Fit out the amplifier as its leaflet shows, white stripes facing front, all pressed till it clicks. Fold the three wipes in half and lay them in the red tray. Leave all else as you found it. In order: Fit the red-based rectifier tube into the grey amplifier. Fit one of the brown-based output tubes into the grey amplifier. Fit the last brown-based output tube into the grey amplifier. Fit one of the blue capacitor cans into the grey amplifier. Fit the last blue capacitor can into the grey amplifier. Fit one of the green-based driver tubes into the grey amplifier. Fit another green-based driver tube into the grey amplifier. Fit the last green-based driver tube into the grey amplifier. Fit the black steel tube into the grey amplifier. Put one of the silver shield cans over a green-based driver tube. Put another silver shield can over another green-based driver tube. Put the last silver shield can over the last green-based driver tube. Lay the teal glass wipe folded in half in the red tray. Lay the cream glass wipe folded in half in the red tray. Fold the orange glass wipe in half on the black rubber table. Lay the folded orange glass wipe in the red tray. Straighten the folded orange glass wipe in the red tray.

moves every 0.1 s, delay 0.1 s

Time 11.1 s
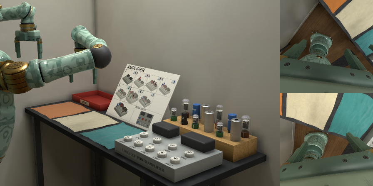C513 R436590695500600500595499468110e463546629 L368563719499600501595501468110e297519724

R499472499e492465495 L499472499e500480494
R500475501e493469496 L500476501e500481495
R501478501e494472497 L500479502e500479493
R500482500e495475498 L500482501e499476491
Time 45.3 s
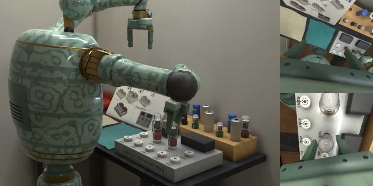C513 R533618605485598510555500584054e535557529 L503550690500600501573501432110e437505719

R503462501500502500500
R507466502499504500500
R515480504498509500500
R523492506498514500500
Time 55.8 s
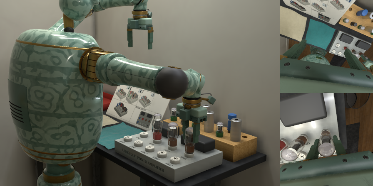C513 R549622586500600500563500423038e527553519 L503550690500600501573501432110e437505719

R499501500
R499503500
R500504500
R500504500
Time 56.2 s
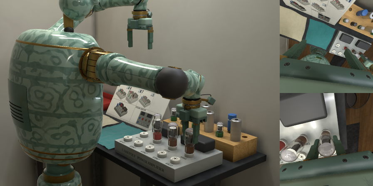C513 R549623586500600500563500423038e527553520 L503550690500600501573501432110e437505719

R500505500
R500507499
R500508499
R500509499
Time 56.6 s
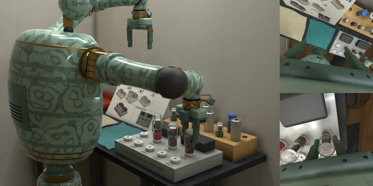C513 R548623587501600500563499423038e527553520 L502550690500600501573500432110e437505719

R501511498
R501512498
R501513498
hold
hold
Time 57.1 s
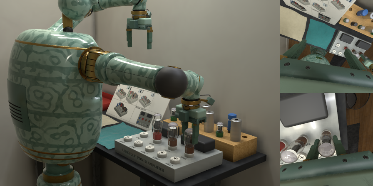C513 R548623587501600500563500423038e527553520 L502550690500600501573500432110e437505719

R501509497
R501506497
R501503497
R501500498
R501498498
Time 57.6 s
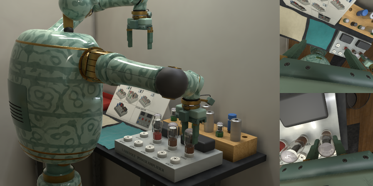C513 R548623587501600500563500423038e527553520 L502551690500600501573500432110e437505719

R501497498
hold
hold
R501497498500500500514
hold
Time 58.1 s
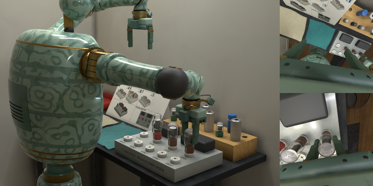C513 R548623587500600500563500423038e527553520 L503550690500600501573501432110e437505719

hold
hold
hold
hold
R499492500
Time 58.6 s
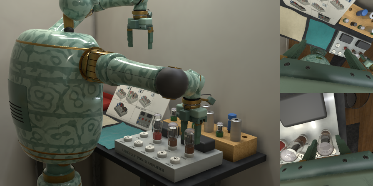C513 R549622586500600500563500423052e527553519 L503550690500600501573501432110e437505719

R499482500
R500470500
R501464501
R505466507
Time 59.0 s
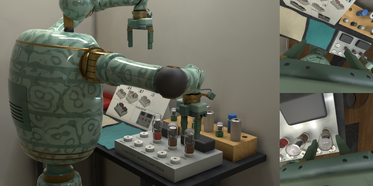C513 R549616586501600500563500423052e526552519 L503550690500600501573501432110e437505719

R512473514
R522484524
R529494531e529500532
R531500535e529498536
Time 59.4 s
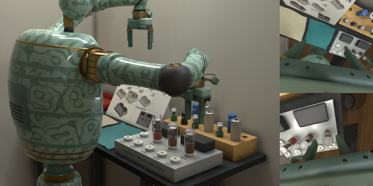C513 R554605592500600500563500423052e531551524 L503550690500600501573501432110e437505719

R532499536
R532499535
R532500534
R532500535501501499500
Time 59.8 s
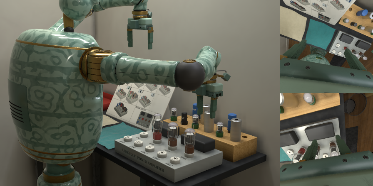C513 R567604607500600499563500423052e542551540 L503550690500600501573501432110e437505719

R532500536
R532500535
R533500535
R533499535
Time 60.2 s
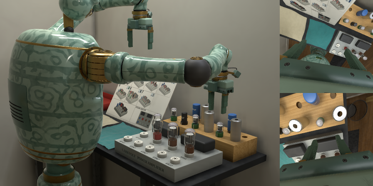C513 R582605623499600500563500422052e550552562 L503550690500600501573501432110e437505719

R531500534500501499500
R529503531
R525508526
R519512518
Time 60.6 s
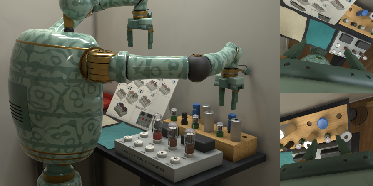C513 R593605636499600500562500422052e551552577 L503550690500600501573501432110e437505719

R512514510
R506510503
hold
hold
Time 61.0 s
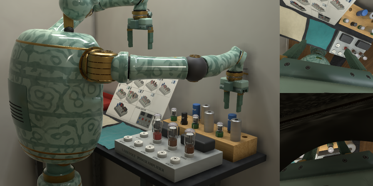C513 R598610641499600500562500422052e550555587 L503551690500600501573501432110e437505719

R500500500
hold
hold
R500506500
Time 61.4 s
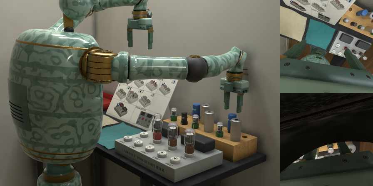C513 R599610641500600500562500422052e550555587 L503550690500600501573501432110e437505719

R501513499
R501519500
R500520500
R499522500
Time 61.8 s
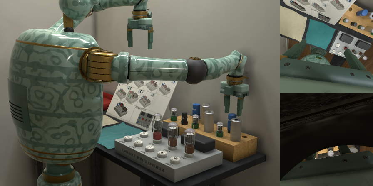C513 R599616641500600500562500422052e550558588 L503551690500600501573501432110e437505719

R500521499
R500517499
R500511500
R499505500
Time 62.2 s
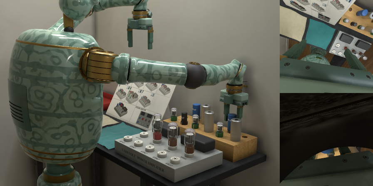C513 R599624641500600500562500422052e549562589 L503550690500600501573501432110e437505719

hold
hold
R500499500500500500492
hold
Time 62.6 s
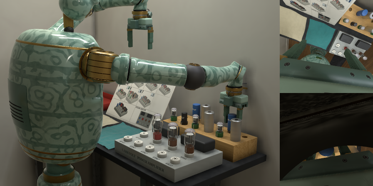C513 R599625641500600500562500422052e549562589 L503550690500600501573501432110e437505719

R500499500500500500492
hold
R499499500500500500492
hold
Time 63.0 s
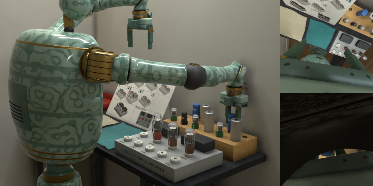C513 R599625641500600500562500422036e549562589 L503550690500600501573501432110e437505719

hold
hold
R500494499500500500492
R500488499
R499480500
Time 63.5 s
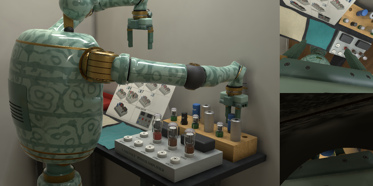C513 R599624641500600500562500422034e549562589 L503551690500600501573501432110e437505719

R499474500
R499467500
R499461500e501479498
R499457500e500476498
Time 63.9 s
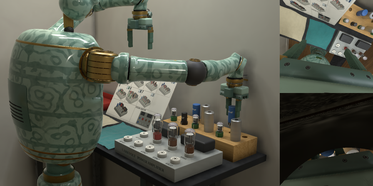C513 R599612641500600500562500422034e550555588 L503551690500600501573501432110e437505719

R496457500
R488465500
R479476500
R468488501
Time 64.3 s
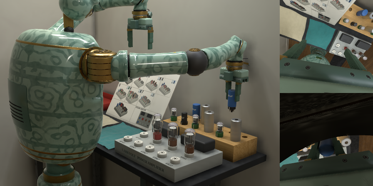C513 R596597641500600500562500422034e551547584 L503551690500600501573501432110e437505719

R459495502
R454500502
R453501502
R453500502
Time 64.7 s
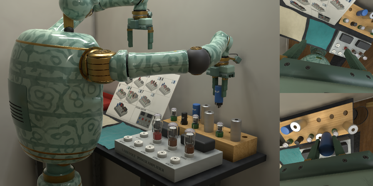C513 R582594642501600500562499422034e551546577 L503550690500600501573501432110e437505719

R454500502
R454501501
R453501502500499501500
R455502502
